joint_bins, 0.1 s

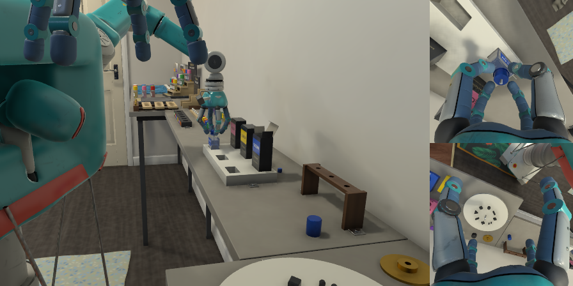R joints 104 56 -55 121 123 -102 5, 294 -140 324, 0 0 -100, 0 100 0, 126, tips 0 -73 123, 72 0 123, 0 72 123, -72 0 123. L joints 45 119 -77 102 -67 58 -164, 264 634 85, 0 -2 -100, -90 -43 0, 32, tips 0 22 123, 22 0 123, 0 -23 124, -23 0 123. Torso joints 468. Base. Camera 424 -423 321, -14 96 -25, 99 15 1

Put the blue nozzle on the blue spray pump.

128 128 128 128 128 128 128 255 128 128 128 128 128 128 128 128 128 128 128 128 128 128 128 128 128 128 128 71 128 128 128 128 128 128 128 128 128 128 128 128 128 128 128 128
